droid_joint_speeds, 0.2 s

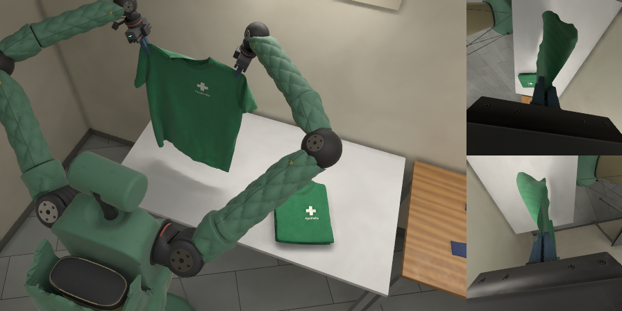R joints 141 38 -122 92 -40 80 -48, 773 -167 1571, 0 31 -95, -100 0 0, 3. L joints 140 43 -121 92 -42 84 -49, 771 224 1570, 0 -30 -95, 100 0 0, 3. Torso joints 848. Base. Camera -358 -524 2609, 57 18 -80, 34 -94 2

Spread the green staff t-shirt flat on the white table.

[-0.04, -0.02, 0.00, -0.05, 0.00, 0.01, -0.03, 1.00, -0.04, -0.03, 0.00, -0.05, 0.00, 0.00, -0.03, 0.99, 0.000, 0.000, 0.000, 0.00]
